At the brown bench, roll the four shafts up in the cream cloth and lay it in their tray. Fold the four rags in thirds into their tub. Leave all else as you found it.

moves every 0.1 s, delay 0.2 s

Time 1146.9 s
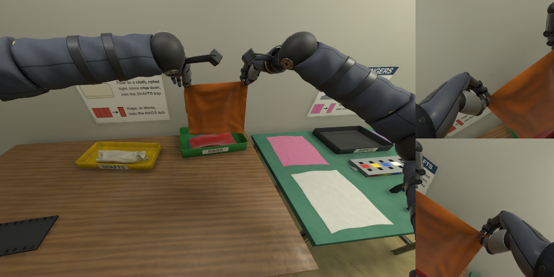C538 R534539388486587547481451585000t517544622i521558625m504556625r487553622l473555609e604542299 L481539380500587550506549413000t516456622i521443625m504446623r487448622l472446609e410515297 E500538

hold
R500499498
hold
hold
hold
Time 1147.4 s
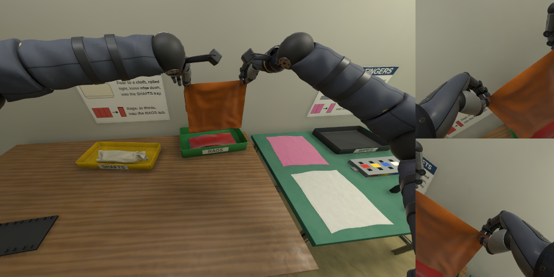C538 R534539389486587548481450585000t517544622i521558625m504556625r487553622l473555609e604542299 L481539381500587550506550413000t516456622i521443625m504446623r487448622l472446609e410515298 E500538

R500500500
R500500500
hold
hold
hold
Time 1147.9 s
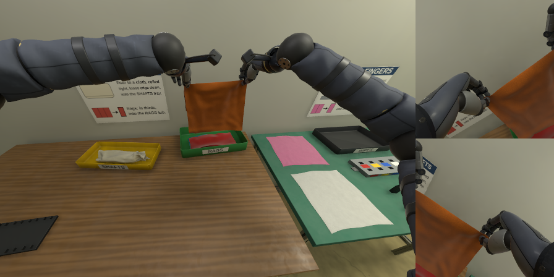C538 R534539389486587548481450585000t517544622i521558625m504556625r487553622l473555609e604542299 L481539381500587550506550414000t516456622i521443625m504446623r487448622l472446609e410515298 E500538

hold
hold
hold
hold
hold
